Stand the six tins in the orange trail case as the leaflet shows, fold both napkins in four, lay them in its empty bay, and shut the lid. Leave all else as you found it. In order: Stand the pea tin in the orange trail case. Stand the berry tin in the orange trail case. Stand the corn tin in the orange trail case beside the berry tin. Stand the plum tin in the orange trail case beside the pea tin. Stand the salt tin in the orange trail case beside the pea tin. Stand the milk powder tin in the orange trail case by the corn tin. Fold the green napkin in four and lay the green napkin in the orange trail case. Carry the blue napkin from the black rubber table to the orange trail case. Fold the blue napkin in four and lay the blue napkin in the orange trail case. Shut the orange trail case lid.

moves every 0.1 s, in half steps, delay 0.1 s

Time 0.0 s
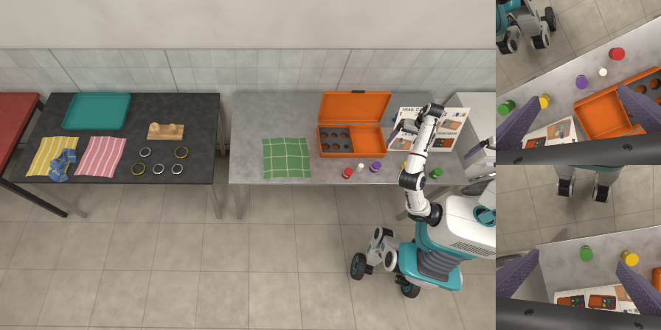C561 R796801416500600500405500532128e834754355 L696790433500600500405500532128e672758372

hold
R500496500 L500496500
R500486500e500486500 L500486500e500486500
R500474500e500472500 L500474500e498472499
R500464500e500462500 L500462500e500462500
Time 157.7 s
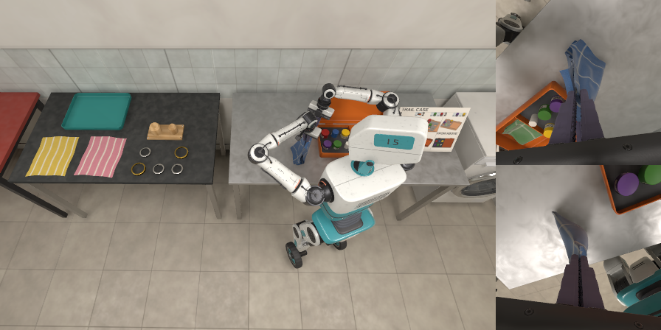C561 R593817478484596478582501443002e677761481 L584817465516596523418500557008e512761406

R521430494500534500500 L500430504501536502500
R521432494500534500500e533458484 L500432504501534502500e513478505
R519434494498534501500e527458482 L500434504500534500500e513478505
R518440497497530499500e523464482 L499440503500530500500
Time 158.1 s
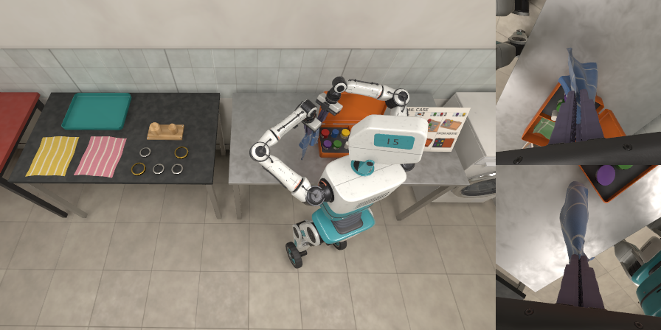C561 R598801477478596483564501423002e684752478 L584801466521596518436500577007e514757407

R514454497499522498500e515474485 L499454503500524500500
R510468498500516500500 L501470502500516500500
R504484498500508500500 L501486502500508500500
L500496500
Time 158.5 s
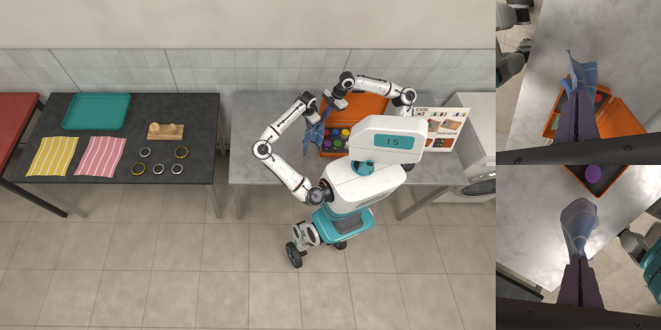C561 R601792476476596486551500414002e688746475 L584792466524596514449500586002e516755408

hold
hold
hold
hold
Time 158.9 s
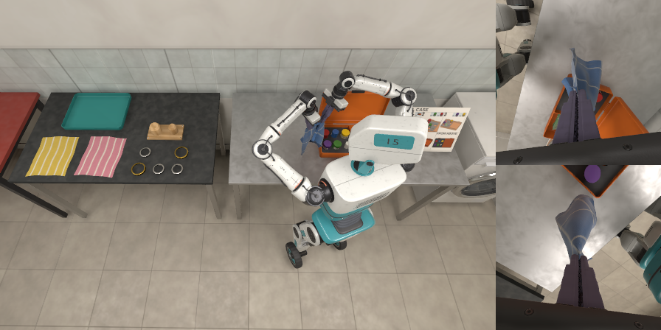C561 R600792476476596486551500414002e688746475 L584792466524596514449500586002e516754408

hold
hold
hold
hold
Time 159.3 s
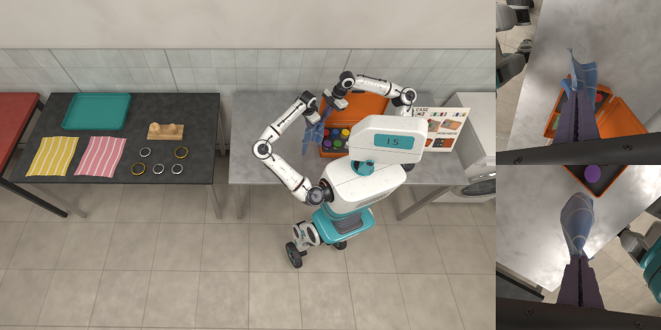C561 R600792476476596486551500414002e688746475 L584792466524596514449500586002e516754408

hold
hold
hold
hold
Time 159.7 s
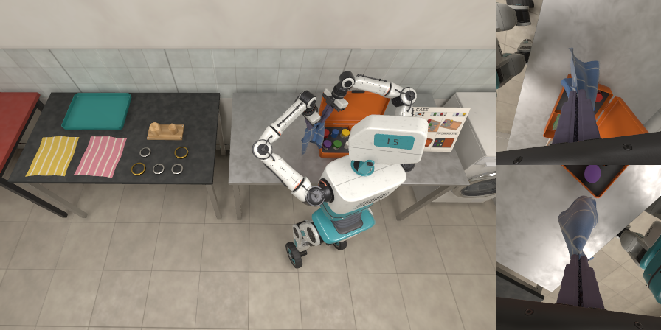C561 R600792476476596486551500414002e688746475 L584792466524596514449500586002e516754408

hold
hold
hold
hold
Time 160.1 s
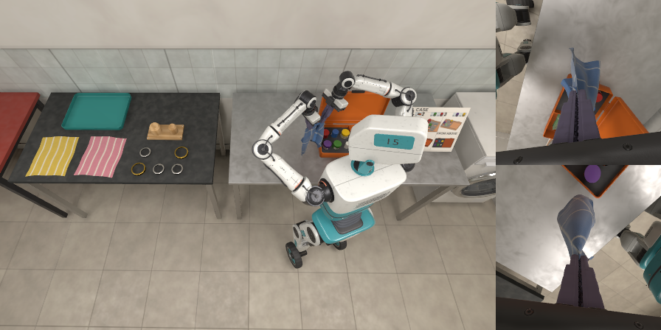C561 R600792476476596486551500414002e688746475 L584792466524596514449500586002e516754408

hold
hold
hold
hold
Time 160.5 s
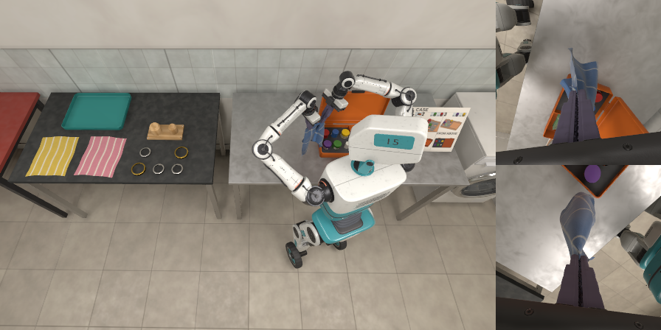C561 R600792476476596486551500414002e688746475 L584792466524596514449500586002e516754408

hold
hold
hold
hold
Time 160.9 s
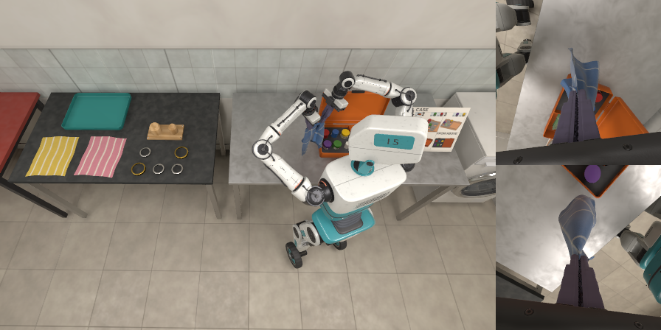C561 R600792476476596486551500414002e688746475 L584792466524596514449500586002e516754408

hold
hold
hold
hold
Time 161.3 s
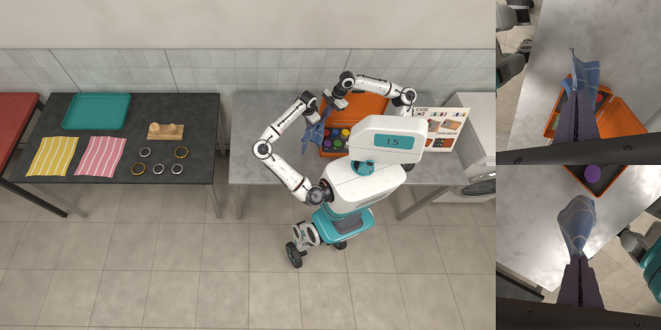C561 R600792476476596486551500414002e688746475 L584792466524596514449500586002e516754408

hold
hold
hold
hold
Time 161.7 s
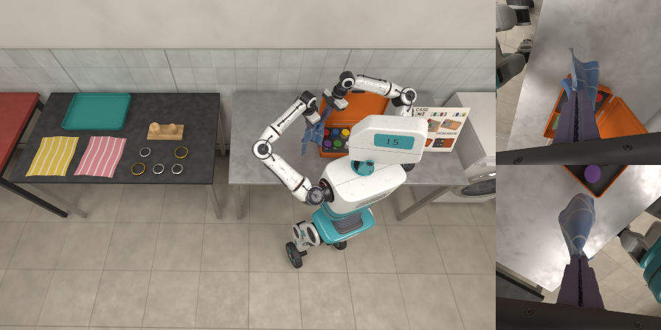C561 R600792476476596486551500414002e688746475 L584792466524596514449500586002e516754408

hold
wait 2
E489505
E465517
E433534
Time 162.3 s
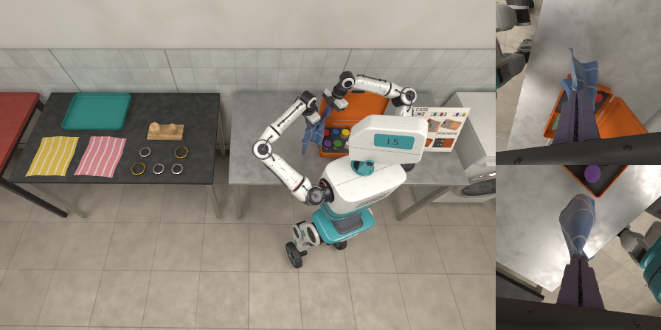C561 R600792476476596486551500414002e688746475 L584792466524596514449500586002e516754408

E401550
E376562
E364568
E365568
